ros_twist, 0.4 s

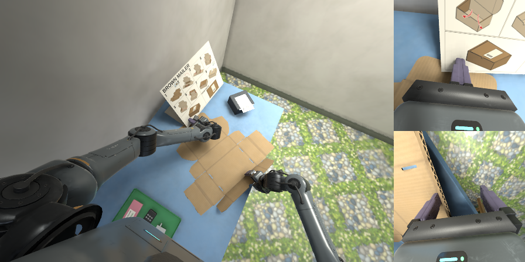R 400 -224 811, 3 8 -100, -36 -93 -8, 94. L 535 254 838, 19 80 -56, 97 -23 1, 0. Base. Camera 210 27 1673, 32 18 -93, 49 -87 0

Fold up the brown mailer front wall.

right_twist: {linear: {x: 0.000, y: 0.000, z: 0.000}, angular: {x: 0.00, y: 0.00, z: 0.00}}
right_gripper: {position: 0.094}
left_twist: {linear: {x: 0.000, y: -0.001, z: 0.002}, angular: {x: 0.00, y: 0.00, z: 0.00}}
left_gripper: {position: 0.000}
cmd_vel: {linear: {x: 0.000, y: 0.000}, angular: {z: 0.000}}
